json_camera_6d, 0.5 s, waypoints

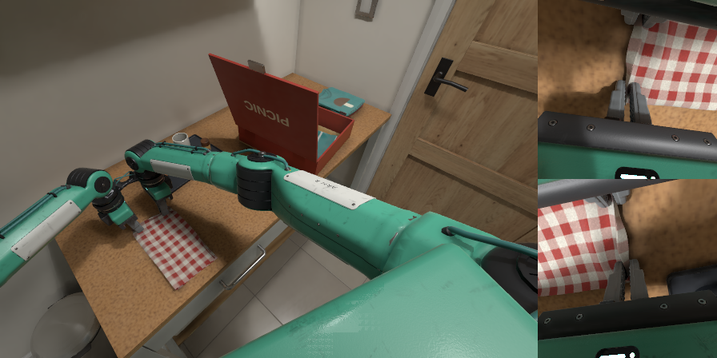R -338 100 805, -2 78 63, -70 -46 55, 8. L -399 146 763, 17 66 74, 70 45 -56, 8. Base. Head -24 48. Camera 682, 0 -67 -75
{"right": {"position": [-0.338, 0.100, 0.805], "rotation": [-0.716, 0.431, -0.549, -0.698, -0.462, 0.548], "gripper": 0.008}, "left": {"position": [-0.399, 0.146, 0.763], "rotation": [0.699, -0.605, 0.381, 0.696, 0.452, -0.558], "gripper": 0.008}, "base": [0.000, 0.000, 0.000], "head": [-0.418, 0.839]}

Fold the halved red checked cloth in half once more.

{"right": {"position": [-0.329, 0.094, 0.786], "rotation": [-0.717, 0.428, -0.550, -0.697, -0.456, 0.553], "gripper": 0.007}, "left": {"position": [-0.392, 0.140, 0.744], "rotation": [0.700, -0.601, 0.386, 0.696, 0.454, -0.556], "gripper": 0.002}, "base": [0.000, 0.000, 0.000], "head": [-0.417, 0.841]}
